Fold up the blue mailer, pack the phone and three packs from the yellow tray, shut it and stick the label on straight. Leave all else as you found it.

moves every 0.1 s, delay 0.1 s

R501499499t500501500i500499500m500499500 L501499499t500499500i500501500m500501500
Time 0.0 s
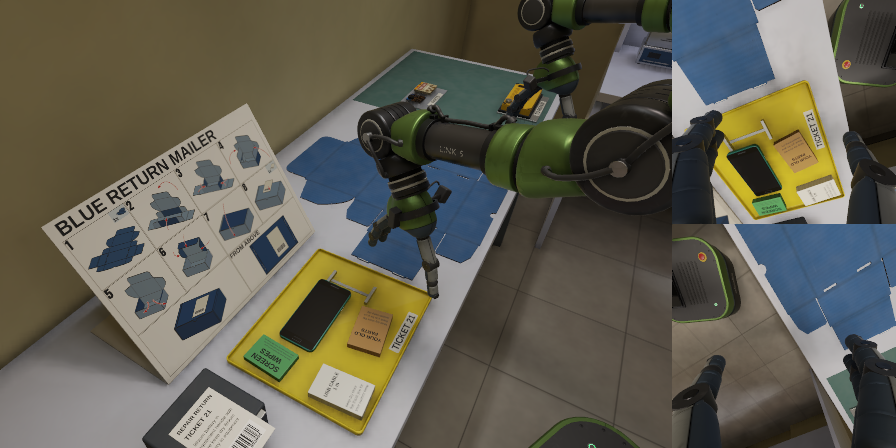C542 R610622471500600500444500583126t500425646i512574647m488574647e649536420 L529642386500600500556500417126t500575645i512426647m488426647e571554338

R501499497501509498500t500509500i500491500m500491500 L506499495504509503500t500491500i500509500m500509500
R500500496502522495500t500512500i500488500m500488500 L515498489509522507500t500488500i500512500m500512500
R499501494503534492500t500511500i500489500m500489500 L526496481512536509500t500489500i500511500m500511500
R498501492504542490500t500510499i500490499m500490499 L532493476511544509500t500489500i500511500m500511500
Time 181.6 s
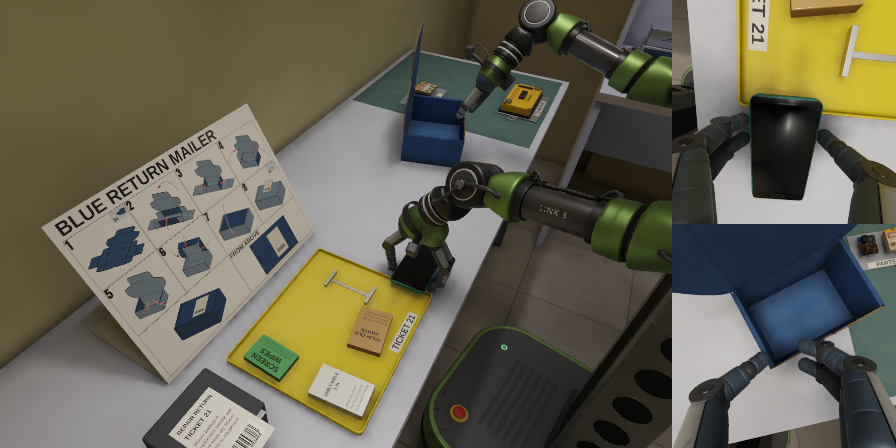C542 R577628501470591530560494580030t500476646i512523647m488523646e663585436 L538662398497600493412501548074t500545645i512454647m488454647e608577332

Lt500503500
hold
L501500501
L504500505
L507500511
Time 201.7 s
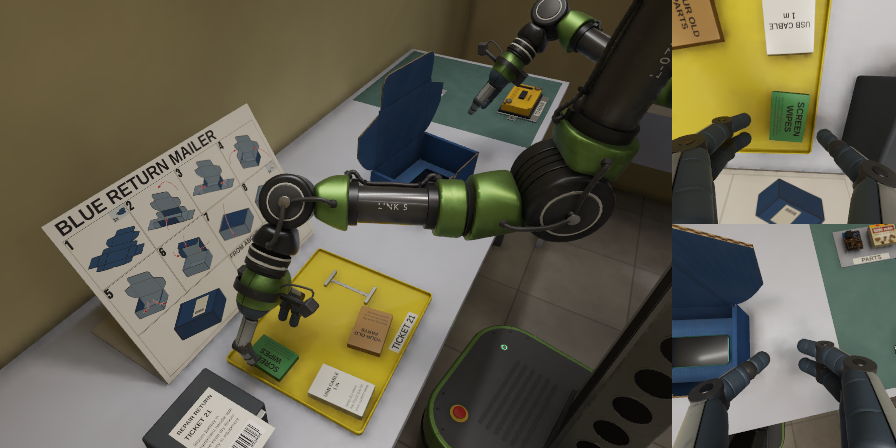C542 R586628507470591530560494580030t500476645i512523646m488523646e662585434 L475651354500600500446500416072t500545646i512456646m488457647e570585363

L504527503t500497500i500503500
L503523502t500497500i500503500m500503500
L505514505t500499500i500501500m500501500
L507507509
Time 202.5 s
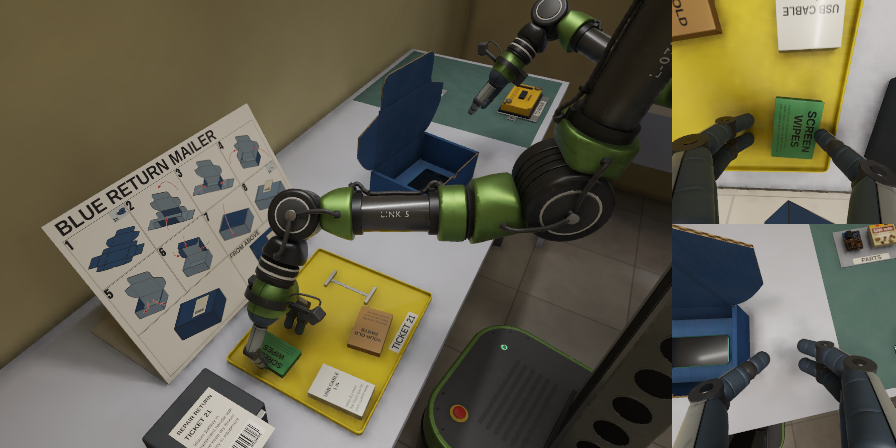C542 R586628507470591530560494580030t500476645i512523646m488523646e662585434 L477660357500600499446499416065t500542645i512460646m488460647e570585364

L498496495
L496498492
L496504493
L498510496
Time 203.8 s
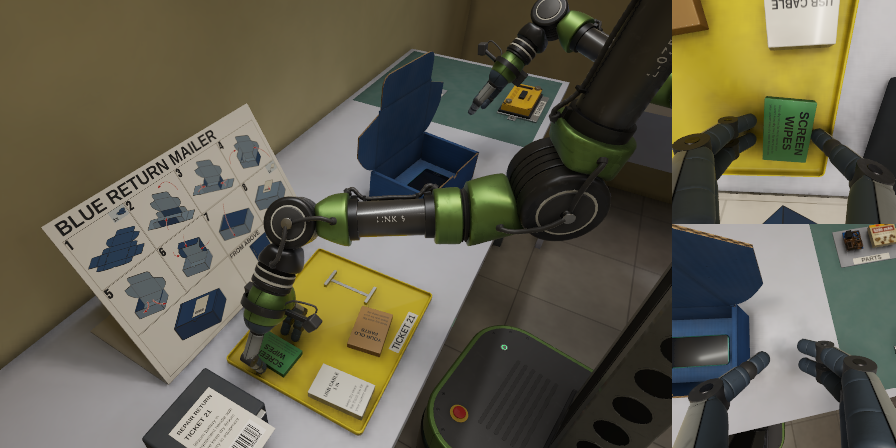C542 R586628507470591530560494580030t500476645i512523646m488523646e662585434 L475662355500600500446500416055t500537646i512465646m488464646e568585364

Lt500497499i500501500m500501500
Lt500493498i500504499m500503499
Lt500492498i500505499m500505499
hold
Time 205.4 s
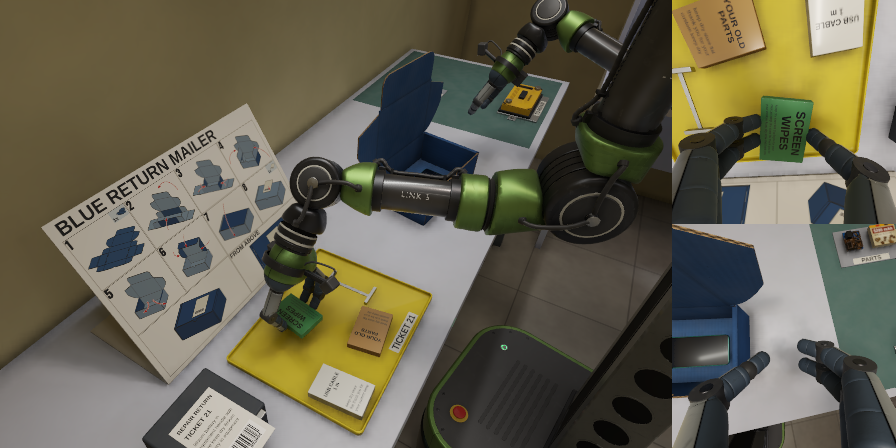C542 R586628507470591530560494580030t500476645i512523646m488523646e662585434 L485651369502600500433501425047t500532645i512468646m488468646e578586363

L548479570501523499500
L549480569501524500500
L549481570501524501500
L550483570501524501500
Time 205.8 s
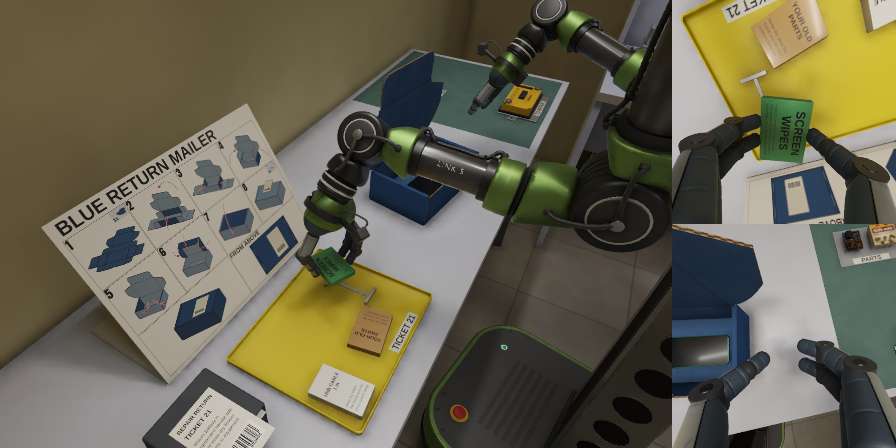C542 R586628507470591530560494580030t500476645i512523646m488523646e662585434 L500645391502600499417501444047t500532645i512468646m488468646e587586360

L550484571501523501500
L549485571501523502500
L550487571501524502500
L550489571500524502500
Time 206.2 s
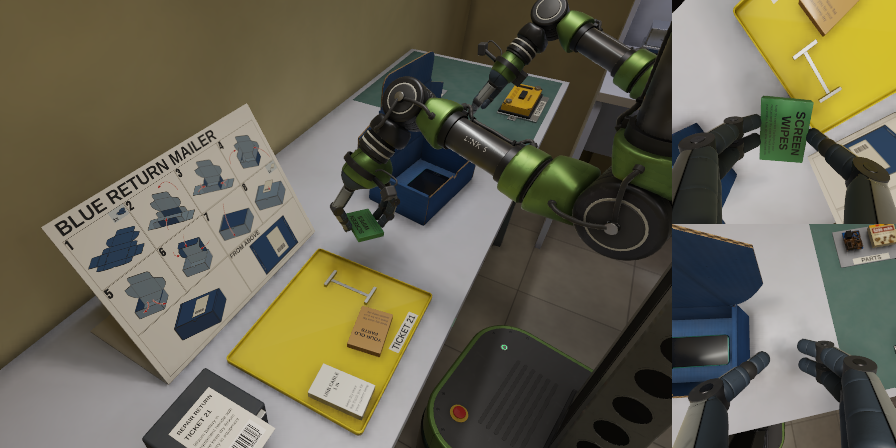C542 R586628507470591530560494580030t500476645i512523646m488523646e662585434 L515640414500600499406499467047t500532645i512468646m488468646e588586355

L550491572500524501500
L550493572500524501500
L550496573500524500500
L550499573500524500500
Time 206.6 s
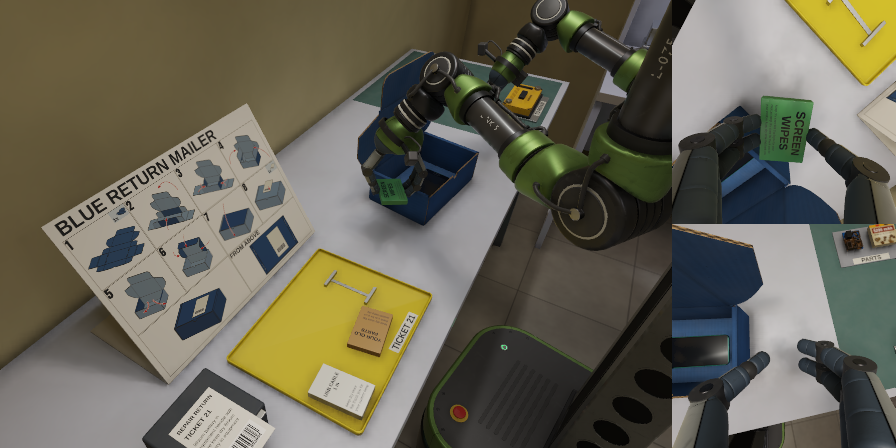C542 R586628507470591530560494580030t500476645i512523646m488523646e662585434 L530637436497600498400497493047t500532645i512468646m488468646e584586358

L549502573500524499500
L548505573501524498500
L546510570501523497500
L536523555501518497500
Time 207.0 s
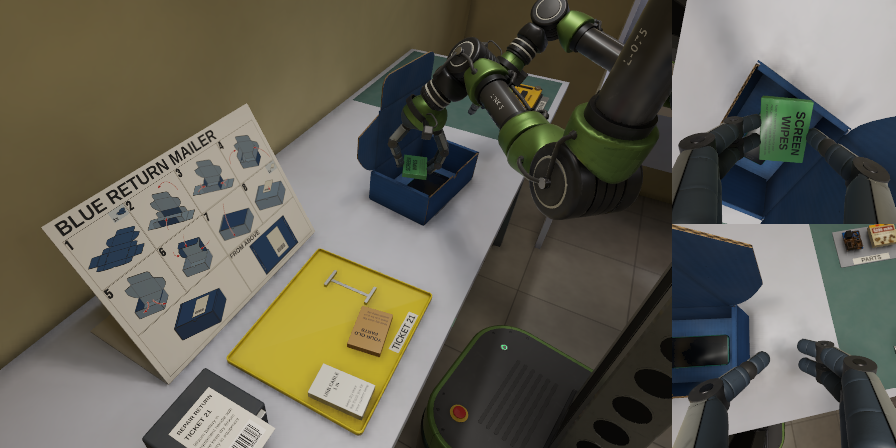C542 R586628507470591530560494580030t500476645i512523646m488523646e662585434 L544638459497600498402498519047t500532645i512468646m488468646e580586370

L524537537501513497500
L513548519
L506552508
L502546502
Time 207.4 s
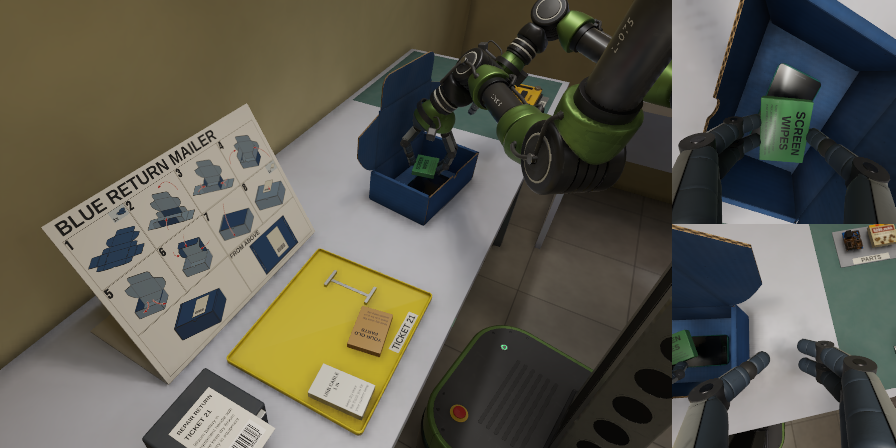C542 R586628507470591530560494580030t500476645i512523646m488523646e662585434 L552649472500600499405500532047t500532645i512468646m488468646e579584381

L501535499
L500521499
hold
hold
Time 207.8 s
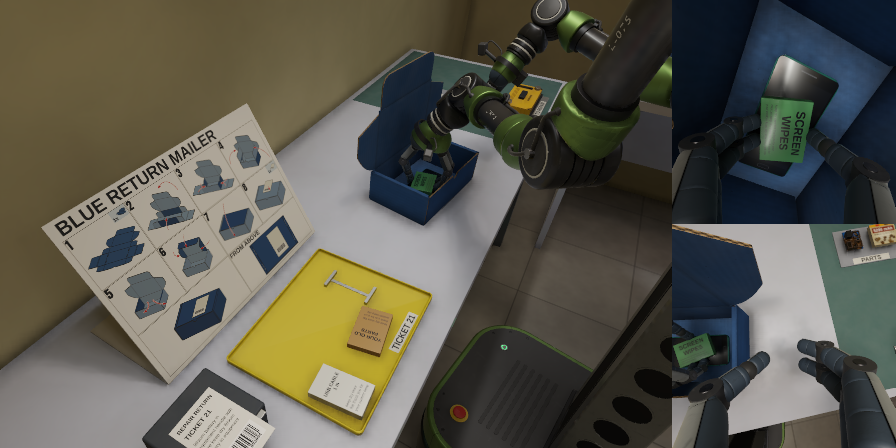C542 R586628507470591530560494580030t500476645i512523646m488523646e662585434 L552660472500600499405500532047t500532645i512468646m488468646e579584383

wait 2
Lt500494499i500505499m500505499
Lt500498500i500502500m500502500
Lt500501500i500499500m500499500
Lt500503500i500498500m500498500
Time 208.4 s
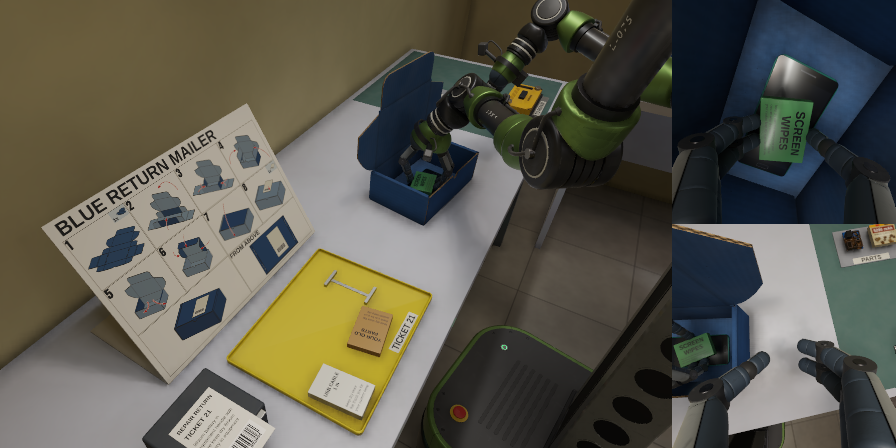C542 R586628507470591530560494580030t500476645i512523646m488523646e662585434 L552660472500600500405500533048t500532645i512468646m488468646e579584383

Lt500504500i500496500m500496500
Lt500504500i500495500m500495500
Li500495501m500495501
L501502498i500494501m500494501
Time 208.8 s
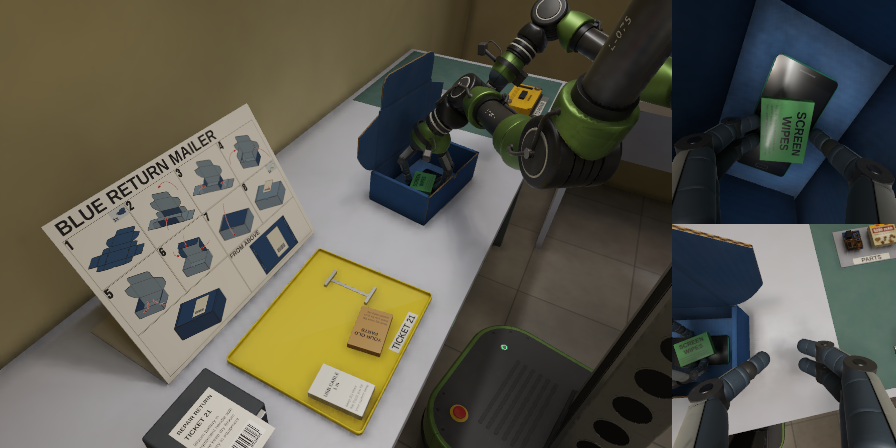C542 R586628507470591530560494580030t500476645i512523646m488523646e662585434 L552660472501600500405501533054t500537645i512466645m488466645e579584383

Li500494501m500494501
Li500494501m500494501
L501499498i500494501m500494501
L501481498i500494501m500494501
L500461497t500503500i500491501m500492501
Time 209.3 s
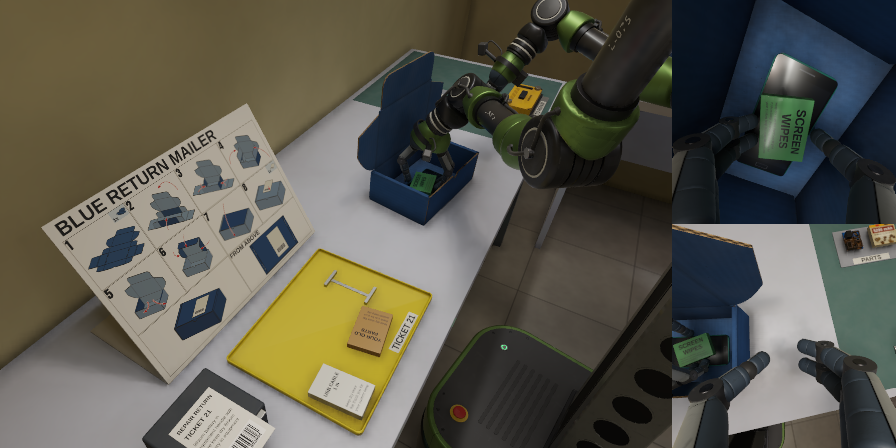C542 R586628507470591530560494580030t500476645i512523646m488523646e662585434 L552660472501600500405501533058t500538645i512463646m488463646e579584383

L498444492500497501500t500512500i500488500m500488500
L494441482500493501500t500520501i500483500m500483500
L487454461499484501500t500519501i500486500m500485500
L480469441499476501500t500512500
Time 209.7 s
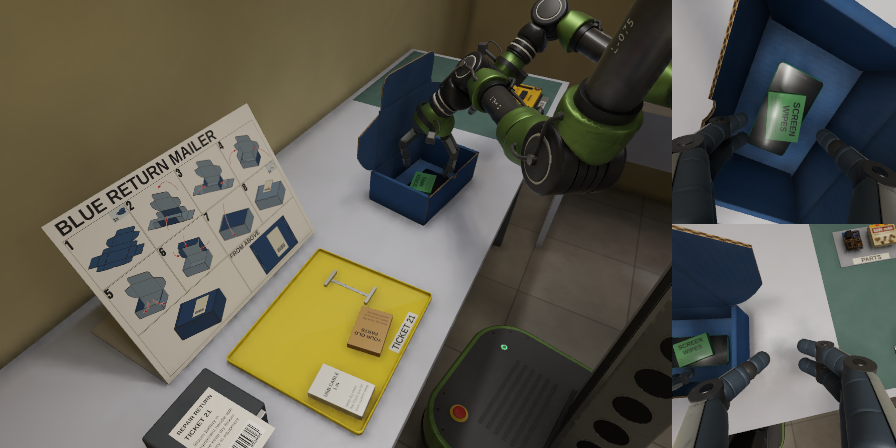C542 R586628507470591530560494580030t500476645i512523646m488523646e662585434 L552647470500600500405500530081t500548646i512450647m488450647e579585380

L474483426499469501500
L472490419500466501500
L471495417500465501500
L471499417500465500500
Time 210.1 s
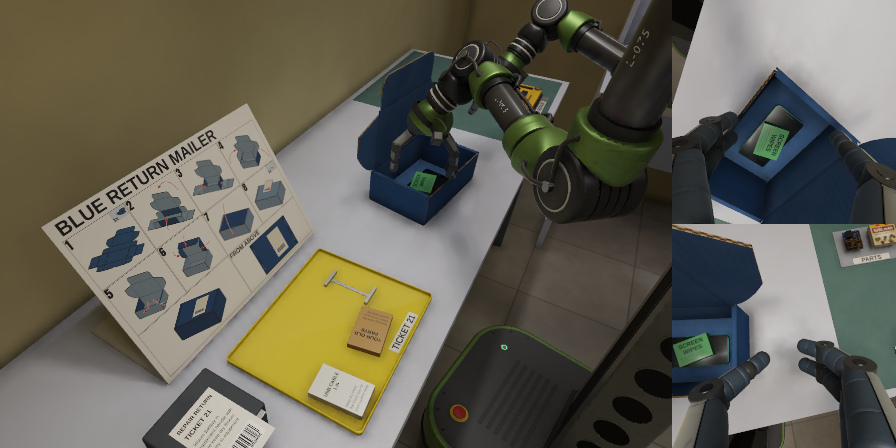C542 R586628507470591530560494580030t500476645i512523646m488523646e662585434 L545639451499600499400499502102t500560646i512442647m488441647e581586366

L471502417499465500500
L471505417500464500500
L471507417500464500500
L472509417500464500500
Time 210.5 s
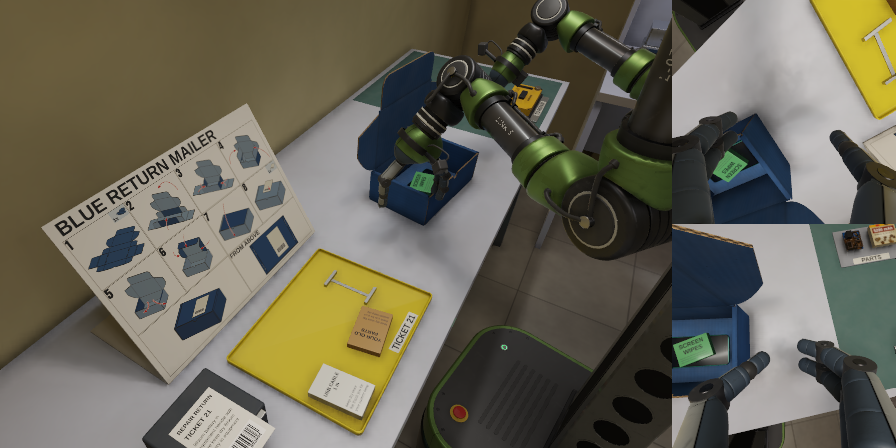C542 R586628507470591530560494580030t500476645i512523646m488523646e662585434 L536639425500600500406500465102t500560646i512442647m488441647e586585352

L472512417499465500500
L472515418499465500500
L472517418499465501500
L472519419499465501500
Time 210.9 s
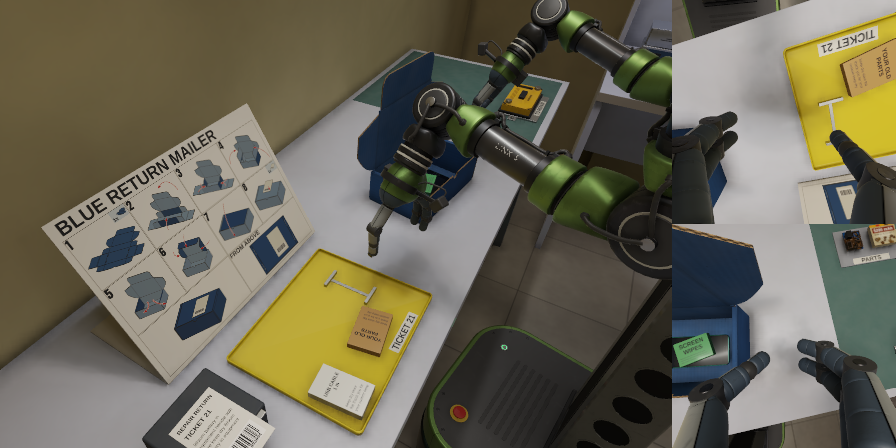C542 R586628507470591530560494580030t500476645i512523646m488523646e662585434 L527642399501600500426501432102t500560646i512442647m488441647e596584346

L473522419499466501500
L475523424499468501500
L482518444499477501500
L490511467
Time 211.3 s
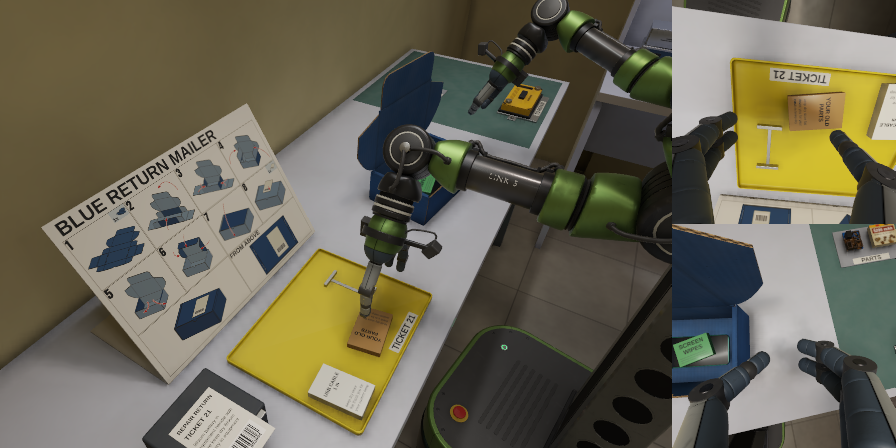C542 R586628507470591530560494580030t500476645i512523646m488523646e662585434 L518648375501600501456501410102t500560646i512442647m488441647e603583352

hold
L499502495499498500500
hold
hold
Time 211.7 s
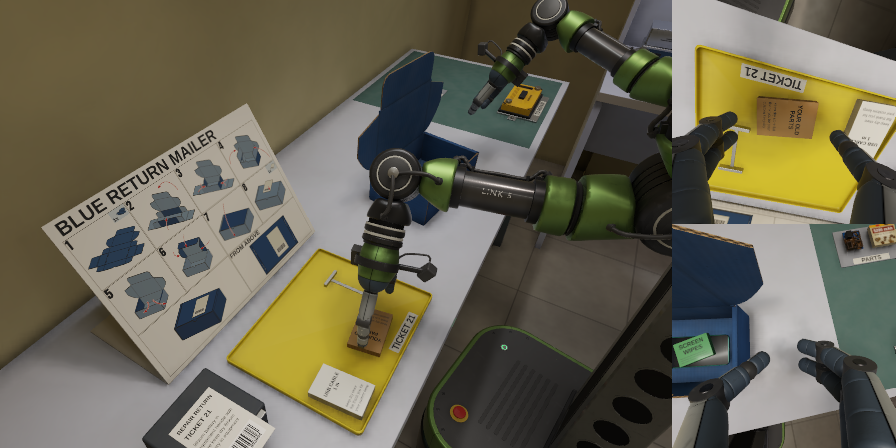C542 R586628507470591530560494580030t500476645i512523646m488523646e662585434 L516651367500600500466500406102t500560646i512442647m488441647e602583355

L501515496500499501500
L502528493500498501500
L503534492
L502529494
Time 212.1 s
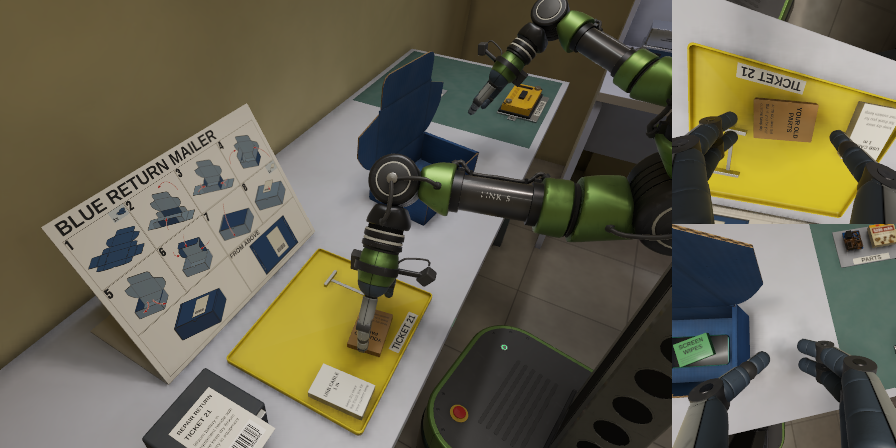C542 R586628507470591530560494580030t500476645i512523646m488523646e662585434 L516654366500600500467500406102t500560646i512442647m488441647e602584356

L501518497
L501509499
hold
hold
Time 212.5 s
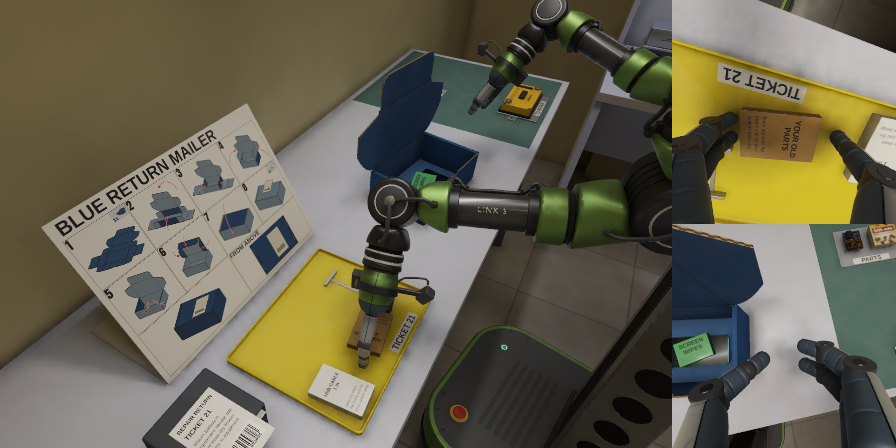C542 R586628507470591530560494580030t500476645i512523646m488523646e662585434 L516662364500600500468500405102t500560646i512441647m488441647e601584356

Li500499500
Lt500496500i500503500m500503500
Lt500489500i500511500m500511500
Lt500489500i500512500m500511500
Lt500489500i500512500m500512500
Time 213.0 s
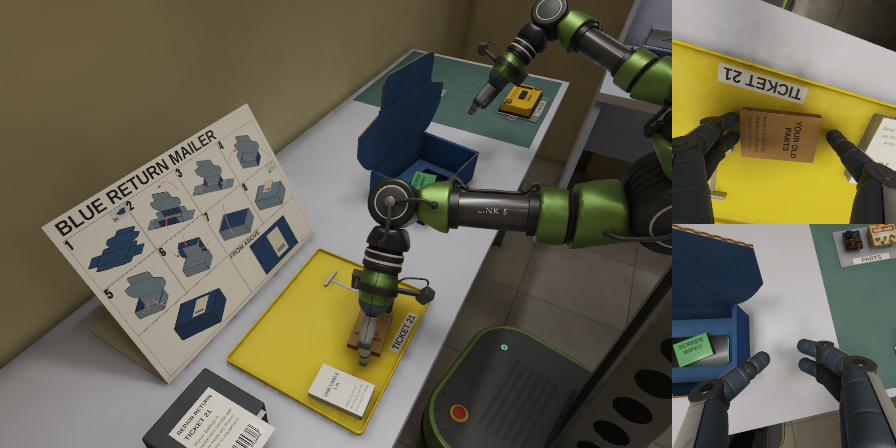C542 R586628507470591530560494580030t500476645i512523646m488523646e662585434 L516662364500600500468500405091t500554646i512446647m488445647e601584356

Lt500496500i500511500m500512500
Li500502500m500502500
Lt500494500i500504501m500503501
Lt500490500i500505501m500504501
Lm500505501
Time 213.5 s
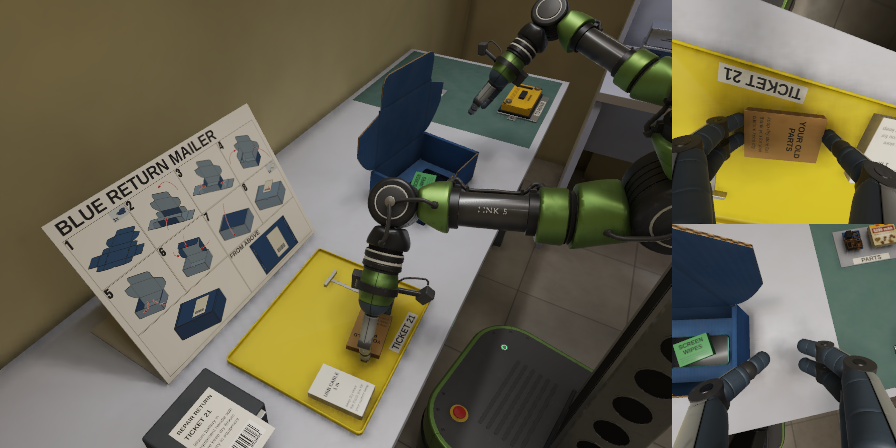C542 R586628507470591530560494580030t500476645i512523646m488523646e662585434 L516662364500600500468500405082t500549646i512451647m488450647e602584356

Lt500490500i500508500m500508500
Li500509500
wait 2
L502489503499501500500
L504478510499503499500
L510470530499510498500
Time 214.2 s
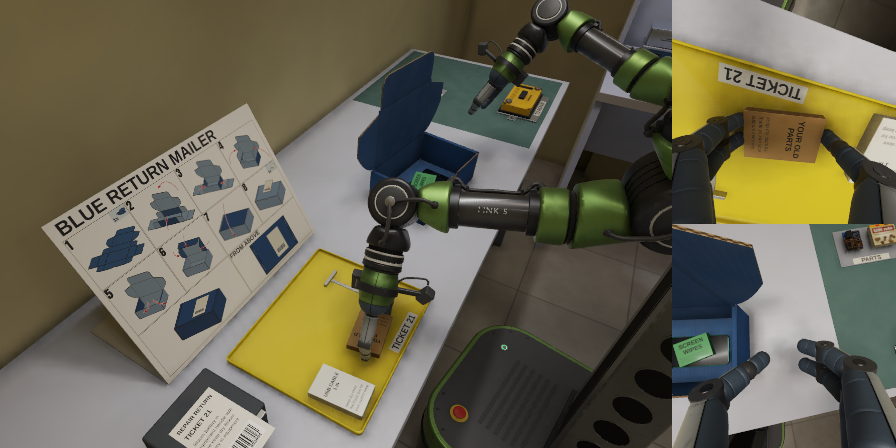C542 R586628507470591530560494580030t500476645i512523646m488523646e662585434 L516661365500600500468500405080t500548646i512451647m488451647e602584356

L516469550499517497500
L522471566500524497500
L525473573501527497500
L526474576503530497500
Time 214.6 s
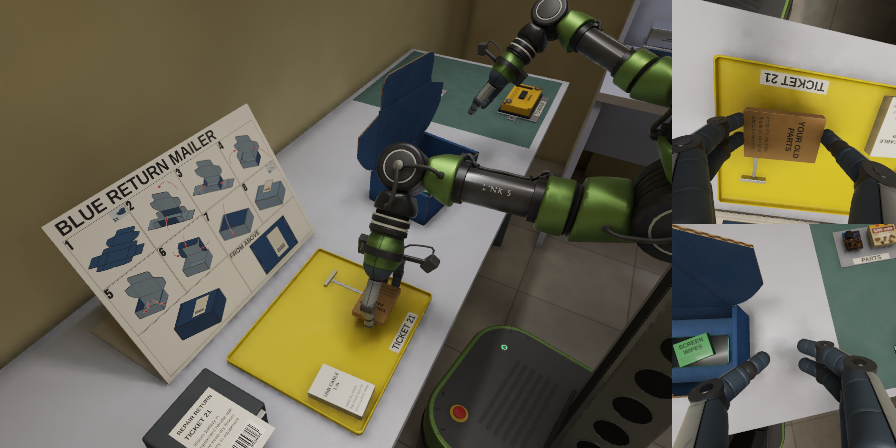C542 R586628507470591530560494580030t500476645i512523646m488523646e662585434 L520652377502600499455500411080t500548646i512451647m488451647e601583352

L527475577504532498500
L527476577505533499500
L528478578506534500500
L528480578505535501500
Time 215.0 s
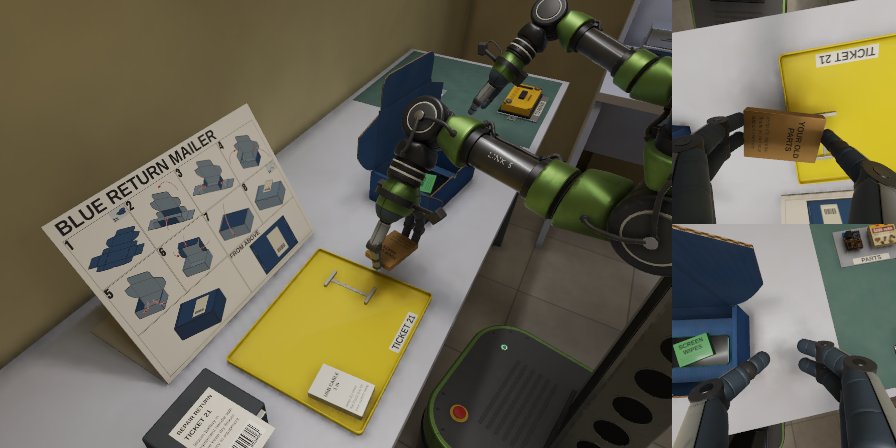C542 R586628507470591530560494580030t500476645i512523646m488523646e662585434 L527644401503600500428502431080t500548646i512451647m488451647e594584348

L528482578505536502500
L529485579504537503500
L529488579504537503500
L529492580502537503500
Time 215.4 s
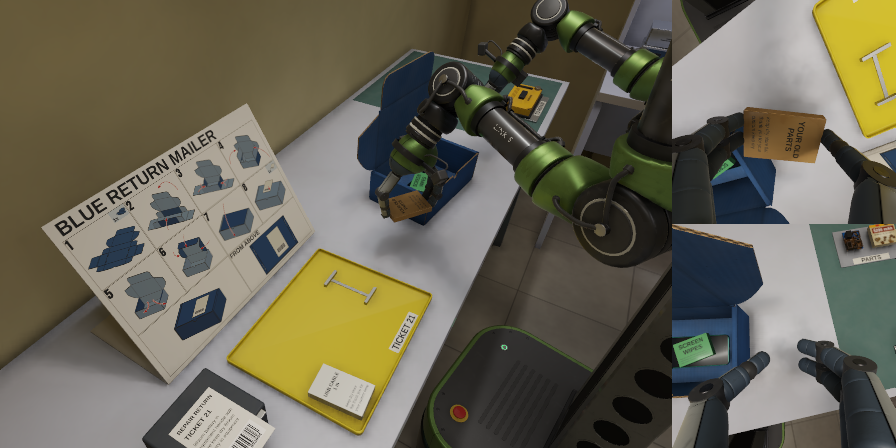C542 R586628507470591530560494580030t500476645i512523646m488523646e662585434 L536639426502600503407503463080t500548646i512451647m488451647e586585352

L529496580501537503500
L529501581499537502500
L528507578498535502500
L524518567497530501500
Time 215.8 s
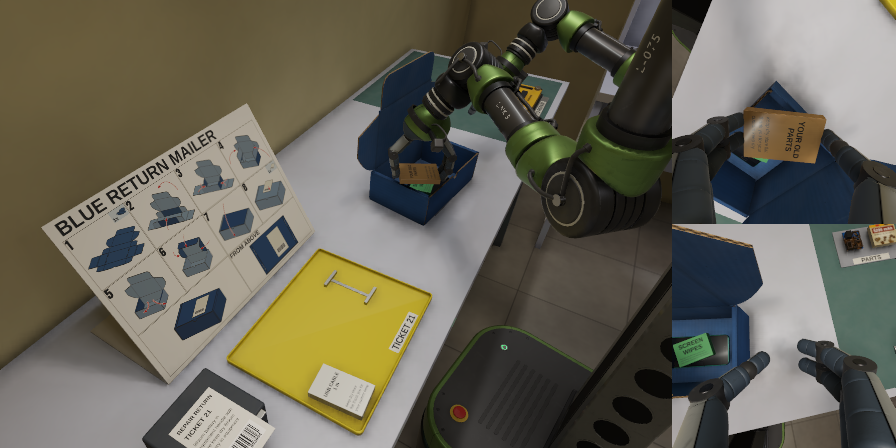C542 R586628507470591530560494580030t500476645i512523646m488523646e662585434 L544637451500600503400500502080t500548646i512451647m488451647e581586365

L519530551497523500500
L512541531498514500500
L506547515
L502543505
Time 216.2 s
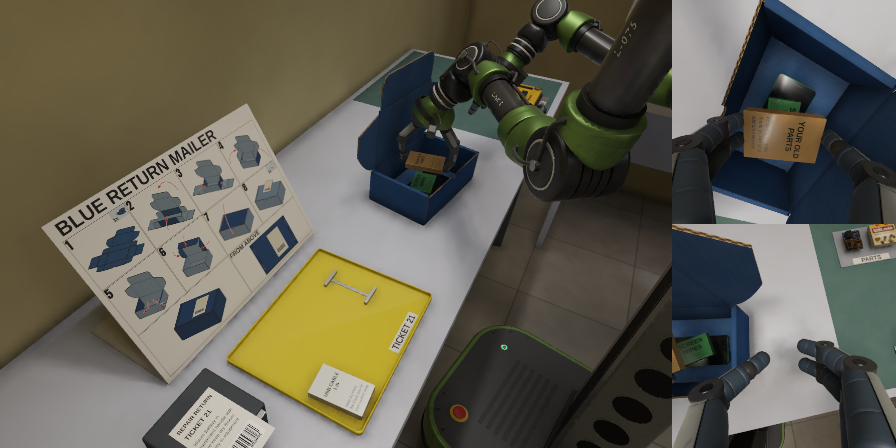C542 R586628507470591530560494580030t500476645i512523646m488523646e662585434 L551645469500600499404500530080t500548646i512451647m488451647e579585379

L500534501
L500520499
hold
hold
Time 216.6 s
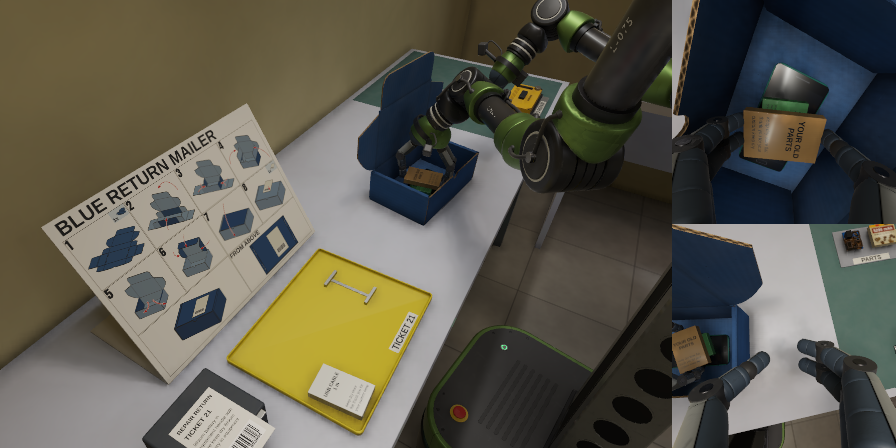C542 R586628507470591530560494580030t500476645i512523646m488523646e662585434 L551657471500600499405500532080t500548646i512451647m488451647e579584382

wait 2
Lt500496500i500504500m500504500
Lt500500501i500500501m500500501
Lt500502500i500498500m500499500
L500501499t500503500i500497500m500497500
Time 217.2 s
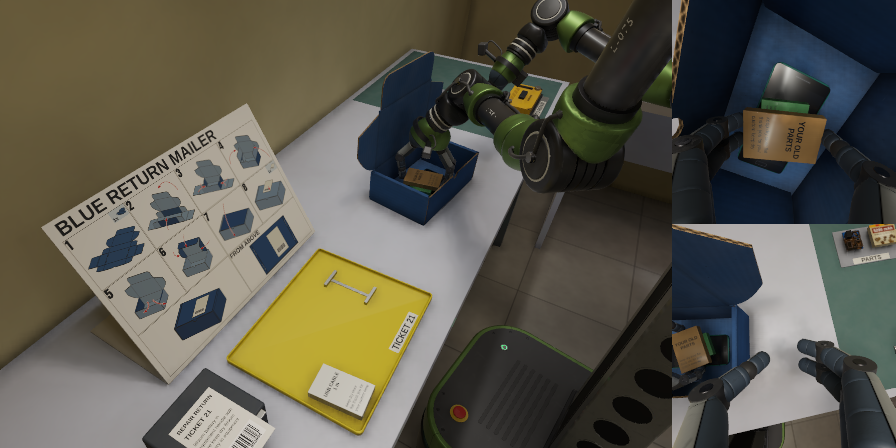C542 R586628507470591530560494580030t500476645i512523646m488523646e662585434 L551658471500600500405500532081t500549646i512450647m488450647e579584382

Lt500503500i500497500m500497500
L500500499t500502500
L500488499t500503500i500499500m500499500
L500468499
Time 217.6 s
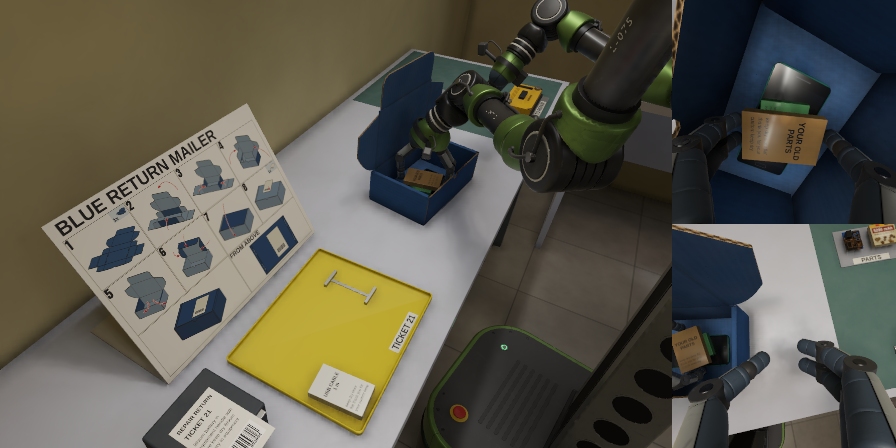C542 R586628507470591530560494580030t500476645i512523646m488523646e662585434 L551658471500600499405500532088t500552646i512447647m488447647e579584382

L497452492500496500500t500500499
L492447480501488499500t500495500i500503500m500503500
L484455462501477499500t500498500
L477468444501465498500t500497500
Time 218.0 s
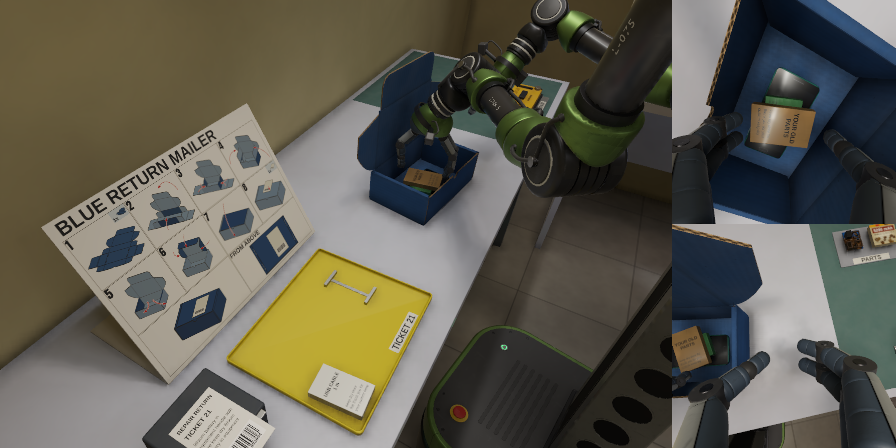C542 R586628507470591530560494580030t500476645i512523646m488523646e662585434 L550647469500600500404500528088t500552645i512448647m488447647e579585379

L472481431499458498500t500494500i500505500m500505500
L470490423498455498500t500501500i500501500m500501500
L470496421496455498500t500502500
L470500419495457498500
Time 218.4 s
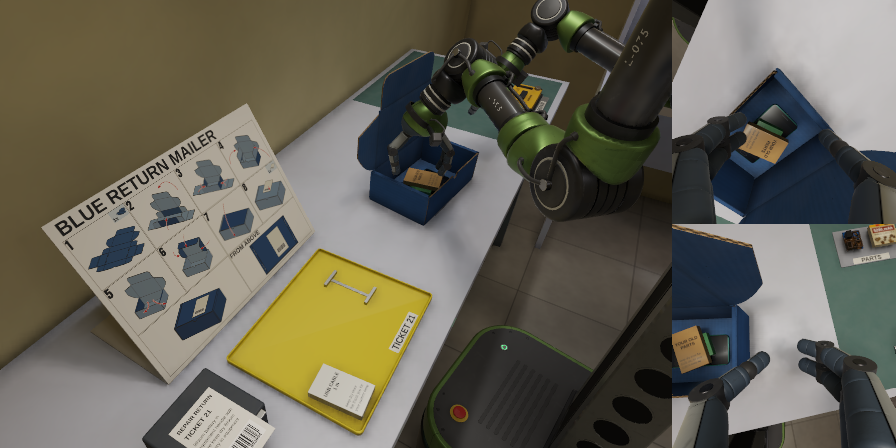C542 R586628507470591530560494580030t500476645i512523646m488523646e662585434 L542638450502600501401502488079t500547646i512452647m488451647e580586368

L471503419494459498500
L471505419493461499500
L472507419493464499500
L472508419492467500500
